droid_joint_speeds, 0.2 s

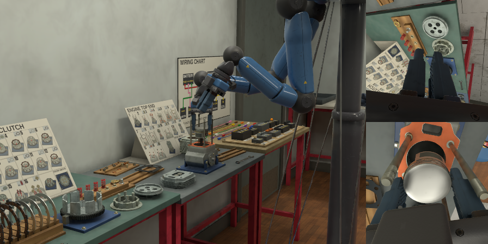R joints -31 24 75 0 -99 105, 512 40 970, 0 0 -100, -96 -27 0, 62. L joints 32 -15 144 0 -98 28, 360 389 1115, 44 28 -85, -80 55 -24, 12. Torso joints 832. Base. Camera -329 1968 1349, 43 -89 -17, -90 -44 0

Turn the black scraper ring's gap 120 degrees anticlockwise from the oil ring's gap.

[0.00, 0.00, 0.01, 0.00, 0.00, 0.95, 0.36, 0.00, 0.00, 0.00, 0.00, 0.00, 0.00, 0.88, 0.000, 0.000, 0.000, 0.00]
